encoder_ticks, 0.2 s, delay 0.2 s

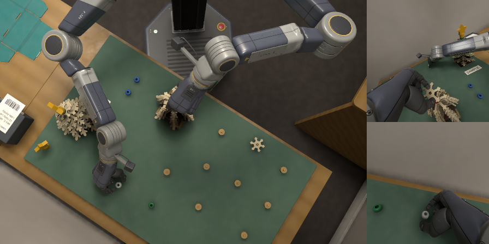R joints 42 73 -87 63 36 -54 92, 710 -310 27, 34 25 -91, 66 -75 4, 20, tips 16 23 124, 15 71 125, 7 44 74, -10 40 66, -21 39 59. L joints 18 100 -77 93 84 -64 48, 467 -94 228, -11 -22 -97, -81 59 -4, 12, tips 16 -26 124, 16 -63 126, 6 -44 68, -10 -41 61, -21 -40 55. Torso joints 513. Base. Camera 651 -78 1173, -12 1 -99, 7 100 0
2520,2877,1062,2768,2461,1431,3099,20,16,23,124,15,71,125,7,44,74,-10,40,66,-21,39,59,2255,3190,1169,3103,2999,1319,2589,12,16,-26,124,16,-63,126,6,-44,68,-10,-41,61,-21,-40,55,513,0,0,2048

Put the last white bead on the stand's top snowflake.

2518,2875,1060,2766,2457,1432,3101,20,15,23,124,15,71,125,7,44,74,-10,40,65,-21,39,59,2256,3184,1165,3106,2993,1323,2591,0,16,-32,123,16,-58,124,6,-44,69,-10,-41,61,-21,-40,55,513,0,0,2048
